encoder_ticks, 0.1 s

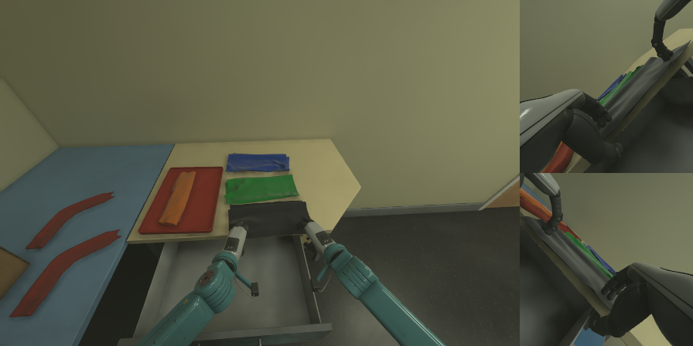R joints 5 27 -30 105 -9 -27 35, 491 -149 803, 48 16 -87, 82 27 50, 42, tips 15 18 124, 21 75 125, 4 75 125. L joints 7 12 -41 103 -40 -44 55, 476 58 804, 49 -7 -87, -86 12 -50, 41, tips 15 -19 124, 21 -75 125, 4 -75 125. Torso joints 324. Base. Head 0 41. Camera 146 0 1388, 75 0 -66, 0 -100 0
2105,2355,1709,3246,1941,1740,2447,42,15,18,124,21,75,125,4,75,125,2124,2185,1578,3219,1595,1546,2670,41,15,-19,124,21,-75,125,4,-75,125,324,0,0,2048,2048,2517

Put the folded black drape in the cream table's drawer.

2112,2355,1707,3240,1945,1740,2447,42,15,18,124,21,75,125,4,75,125,2129,2185,1578,3219,1600,1544,2667,41,15,-20,124,21,-75,125,4,-75,125,324,0,0,2048,2048,2517
